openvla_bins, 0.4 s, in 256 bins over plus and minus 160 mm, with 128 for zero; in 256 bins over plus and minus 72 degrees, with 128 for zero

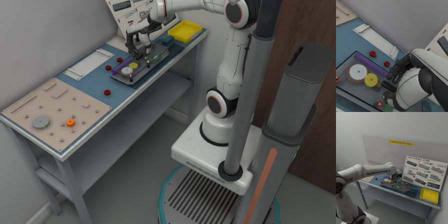R -129 -267 1411, 2 71 70, -82 -39 42, 34, tips 22 39 176, 33 94 178, 9 95 178, -14 57 94, -30 55 85. Base. Camera 872, 0 -71 -70

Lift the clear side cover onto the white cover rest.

128 128 128 128 128 128 34 129 139 126 127 123 127 128 122 126 128 128 125 129 128 125 128 128 128
